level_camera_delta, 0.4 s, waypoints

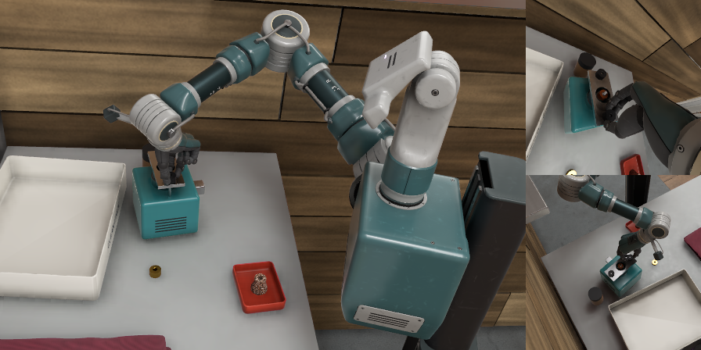R -114 784 1038, 0 100 -2, 32 2 95, 17, tips 15 26 125, 25 58 125, 6 58 125, -10 41 57, -21 41 51. Base. Camera 953, 6 59 80, 99 -11 0

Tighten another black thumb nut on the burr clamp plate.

R502501498500606498485t503521494i498492497m500493497r500502499l500500500 B500500500
